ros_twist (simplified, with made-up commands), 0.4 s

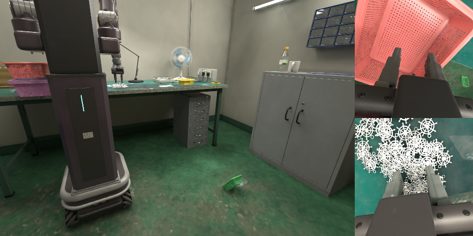R 406 -262 802, 27 -5 -96, -27 -96 -3, 41. L 328 240 1013, -1 0 -100, 19 -98 0, 43. Base. Camera -1107 -64 963, 84 -43 -32, -45 -89 2

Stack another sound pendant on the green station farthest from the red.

right_twist: {linear: {x: 0.001, y: -0.001, z: -0.002}, angular: {x: -0.01, y: 0.01, z: -0.01}}
right_gripper: {position: 0.041}
left_twist: {linear: {x: 0.000, y: 0.001, z: 0.000}, angular: {x: 0.00, y: 0.00, z: 0.00}}
left_gripper: {position: 0.043}
cmd_vel: {linear: {x: 0.000, y: 0.000}, angular: {z: 0.000}}
